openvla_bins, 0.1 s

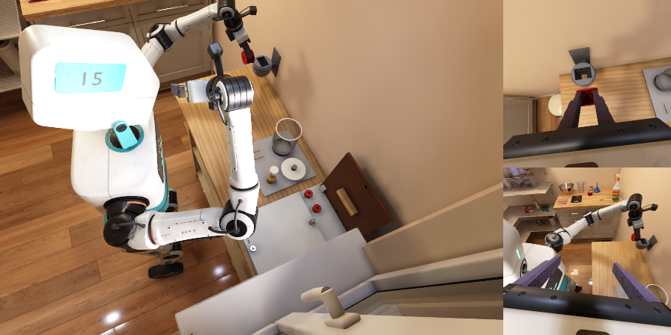R -143 -222 786, -42 -29 86, 91 -18 39, 128. L -15 -508 1262, 28 25 93, 41 84 -35, 29. Base. Camera 2012, 10 -44 -89

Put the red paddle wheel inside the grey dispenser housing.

128 128 128 128 128 128 255 132 125 130 128 128 128 48 128 128 128
